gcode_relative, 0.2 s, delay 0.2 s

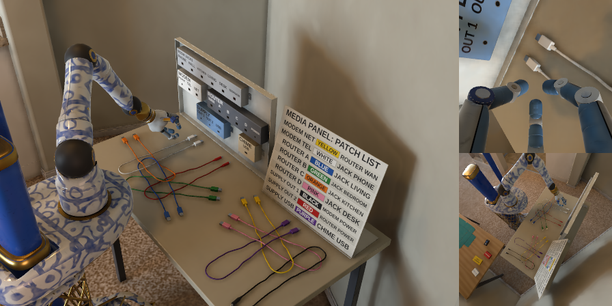R 629 178 845, 67 -18 -72, -70 19 -69, 22, tips 0 -19 147, 16 9 146, -16 10 147. Base. Camera -570 -1078 2030, 62 50 -60, 63 -78 0

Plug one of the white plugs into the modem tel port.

G91 G1 X18.8 Y-7.8 Z-18.2
